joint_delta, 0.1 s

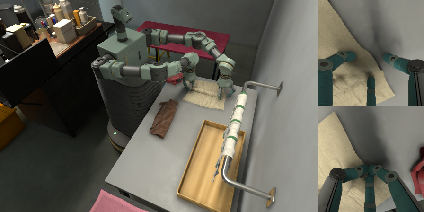R joints 100 -11 -104 78 -105 92 108, 436 156 796, 0 0 -100, -67 74 0, 1, tips 0 -14 145, 4 -2 147, -6 0 147. L joints 95 23 -102 56 -115 96 25, 664 224 797, 10 4 -99, 92 37 10, 63, tips 0 36 147, 38 -20 146, -34 -19 146. Torso joints 209. Base. Camera 935 -808 1769, -43 53 -73, 81 59 -4

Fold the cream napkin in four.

R498499498498500499499499t500502499i488498494m510498495 L497502501506498495506492t500495500i495501501m503501501 B500500500
